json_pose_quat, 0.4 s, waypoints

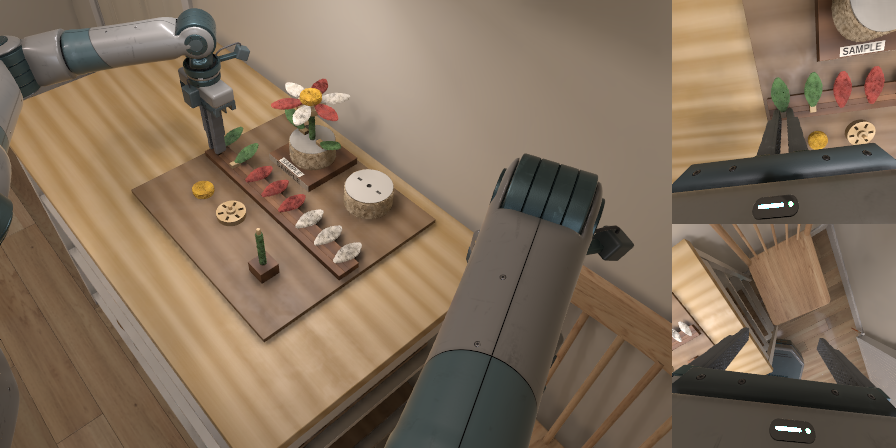R 681 30 277, 0 0 -100, 0 -100 0, 128. L 321 712 53, -1 0 -100, 59 -81 0, 11. Base. Camera 495 -268 862, 6 67 -74, 100 -8 0
{"right": {"position": [0.681, 0.030, 0.277], "rotation": [0.001, 1.000, 0.000, -0.001], "gripper": 0.128}, "left": {"position": [0.321, 0.712, 0.053], "rotation": [0.001, -0.950, -0.311, 0.003], "gripper": 0.011}, "base": [0.000, 0.000, 0.000]}

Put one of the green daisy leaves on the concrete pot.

{"left": {"position": [0.375, 0.687, 0.190], "rotation": [0.005, -0.879, -0.476, -0.007], "gripper": 0.000}}
